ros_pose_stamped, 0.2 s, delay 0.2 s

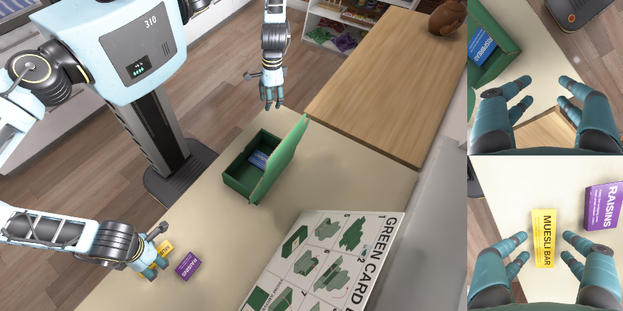R 401 -368 767, 0 0 -100, 99 -13 0, 52, tips 18 -34 131, 19 34 131, -19 34 131, -19 -34 131. L 372 239 853, 11 -9 -99, -76 63 -14, 39, tips 19 28 131, 19 -28 131, -19 -27 131, -19 28 131. Base. Camera 660 -281 1443, -36 39 -85, 78 62 -5
right_pose: {position: {x: 0.4006, y: -0.3676, z: 0.7665}, orientation: {x: -0.750, y: -0.661, z: -0.001, w: 0.002}}
right_gripper: {position: 0.0518}
right_thumb: {thumb_x: 0.0184, thumb_y: -0.0341, thumb_z: 0.1308}
right_index: {index_x: 0.0186, index_y: 0.0340, index_z: 0.1312}
right_middle: {middle_x: -0.0186, middle_y: 0.0338, middle_z: 0.1310}
right_ring: {ring_x: -0.0186, ring_y: -0.0339, ring_z: 0.1312}
left_pose: {position: {x: 0.3723, y: 0.2389, z: 0.8530}, orientation: {x: -0.425, y: 0.903, z: -0.063, w: 0.029}}
left_gripper: {position: 0.0394}
left_thumb: {thumb_x: 0.0187, thumb_y: 0.0276, thumb_z: 0.1309}
left_index: {index_x: 0.0186, index_y: -0.0280, index_z: 0.1309}
left_middle: {middle_x: -0.0186, middle_y: -0.0275, middle_z: 0.1310}
left_ring: {ring_x: -0.0186, ring_y: 0.0281, ring_z: 0.1308}
base: {forward: 0.0000, left: 0.0000, turn_left: 0.000}

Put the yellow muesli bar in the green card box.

right_pose: {position: {x: 0.4005, y: -0.3676, z: 0.7556}, orientation: {x: -0.750, y: -0.661, z: -0.002, w: 0.001}}
right_gripper: {position: 0.0524}
right_thumb: {thumb_x: 0.0184, thumb_y: -0.0335, thumb_z: 0.1308}
right_index: {index_x: 0.0186, index_y: 0.0346, index_z: 0.1312}
right_middle: {middle_x: -0.0186, middle_y: 0.0341, middle_z: 0.1310}
right_ring: {ring_x: -0.0186, ring_y: -0.0345, ring_z: 0.1312}
left_pose: {position: {x: 0.3720, y: 0.2389, z: 0.8531}, orientation: {x: -0.425, y: 0.903, z: -0.064, w: 0.029}}
left_gripper: {position: 0.0395}
left_index: {index_x: 0.0186, index_y: -0.0276, index_z: 0.1311}
left_middle: {middle_x: -0.0186, middle_y: -0.0278, middle_z: 0.1311}
left_ring: {ring_x: -0.0186, ring_y: 0.0284, ring_z: 0.1309}
